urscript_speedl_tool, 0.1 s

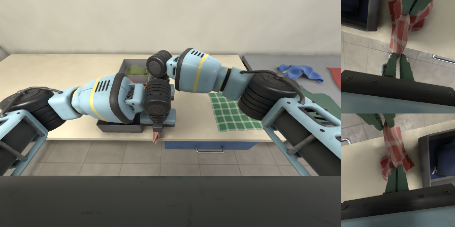R -50 440 344, -8 99 -13, -100 -8 0, 2. L -48 438 246, -7 99 13, 100 7 1, 9. Base. Head 0 54. Camera 1350, 0 81 59, 100 0 0

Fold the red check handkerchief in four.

speedl(in_tool([-0.004, -0.053, 0.045, -0.08, 0.00, -0.01]), a=5) # right
rq_move(255) # right
speedl(in_tool([-0.003, 0.062, 0.043, 0.08, 0.00, 0.00]), a=5) # left
rq_move(243) # left
set_base([0.000, 0.000, 0.00])
set_head([0.00, 0.00])
